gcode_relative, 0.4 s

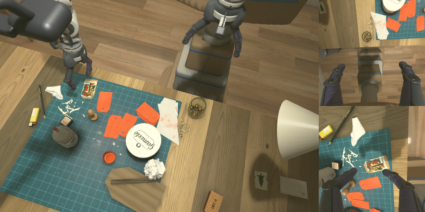R 392 -439 77, 17 -4 -99, -97 17 -17, 61, tips 0 -44 146, 0 34 147. L 283 -29 280, 0 0 -100, 0 -100 0, 126, tips 0 75 146, 0 -74 147. Camera 709 -76 716, -42 -8 -90, -29 96 4

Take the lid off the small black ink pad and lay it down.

T1 G91 G1 X15.1 Y-3.4 Z11.1 A14.4 B-7.6 C-44.6 S38.8
T1 M100 (thumb) 0.0 8.7 -1.0
T1 M100 (index) 0.0 -11.0 -2.9
